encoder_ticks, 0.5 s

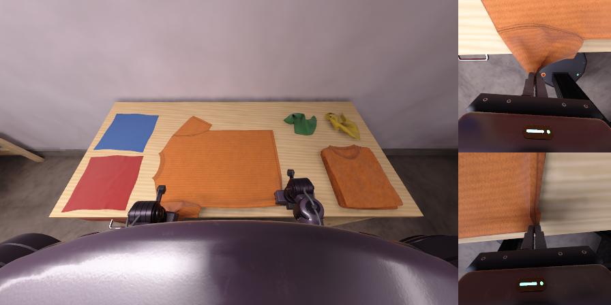R joints -31 0 4 118 -6 -87 3, 291 -246 854, 0 -3 -100, 0 -100 3, 3. L joints -53 7 -3 137 9 -82 -8, 208 241 910, 4 5 -100, -11 -99 -6, 4. Torso joints 870. Base. Head 0 58. Camera 119 0 1567, 53 0 -85, 0 -100 0
1695,2050,2090,3388,1978,1063,2080,3,1448,2128,2018,3608,2150,1114,1953,4,870,0,0,2048,2048,2709

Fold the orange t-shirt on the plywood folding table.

1717,2021,2113,3395,1969,1035,2055,0,1528,2146,2016,3653,2160,1075,1985,5,870,0,0,2048,2048,2709
